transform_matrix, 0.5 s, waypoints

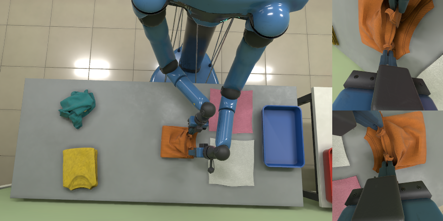R 464 69 60, 43 -18 -89, 11 -96 25, 4. L 576 92 60, 11 -53 -84, -16 82 -54, 4. Base. Camera 615 -48 1452, -17 -3 -99, -21 98 1
right matrix: 0.896 0.115 0.429 0.464 0.208 -0.962 -0.178 0.069 0.392 0.249 -0.886 0.060; gripper: 0.004
left matrix: -0.981 -0.161 0.108 0.576 -0.194 0.824 -0.532 0.092 -0.004 -0.543 -0.839 0.060; gripper: 0.004
base: 0.000 0.000 0.000

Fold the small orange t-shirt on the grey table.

right matrix: 0.903 0.108 0.415 0.463 0.214 -0.952 -0.217 0.072 0.372 0.285 -0.883 0.049
left matrix: -0.979 -0.176 0.104 0.576 -0.203 0.788 -0.581 0.095 0.021 -0.590 -0.807 0.048; gripper: 0.000
